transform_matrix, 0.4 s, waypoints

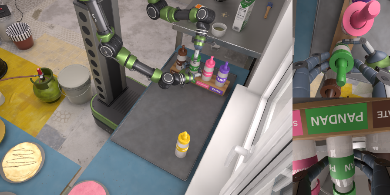R 517 94 98, -7 97 -21, -100 -7 0, 48, tips 0 -33 145, 12 33 146, -12 32 146. L 515 99 172, -1 0 -100, 31 -95 0, 52, tips 0 35 145, 12 -34 146, -12 -34 146. Base. Camera 892 -894 1137, -36 49 -79, 81 59 -1
right matrix: 0.016 -0.997 -0.072 0.517 -0.210 -0.074 0.975 0.094 -0.977 -0.001 -0.211 0.098; gripper: 0.048; thumb: 0.000 -0.033 0.145; index: 0.012 0.033 0.146; middle: -0.012 0.032 0.146
left matrix: 0.951 0.309 -0.006 0.515 0.309 -0.951 0.003 0.099 -0.005 -0.005 -1.000 0.172; gripper: 0.052; thumb: 0.000 0.035 0.145; index: 0.012 -0.034 0.146; middle: -0.012 -0.034 0.146
base: 0.000 0.000 0.000

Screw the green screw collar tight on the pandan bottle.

right matrix: 0.016 -0.997 -0.073 0.517 -0.210 -0.074 0.975 0.094 -0.978 -0.001 -0.210 0.098; gripper: 0.033; thumb: 0.000 -0.011 0.139; index: 0.012 0.014 0.142; middle: -0.012 0.013 0.142
left matrix: 0.459 0.889 0.003 0.516 0.889 -0.459 -0.003 0.099 -0.001 0.004 -1.000 0.172; gripper: 0.046; thumb: 0.000 0.034 0.145; index: 0.012 -0.030 0.146; middle: -0.012 -0.030 0.146
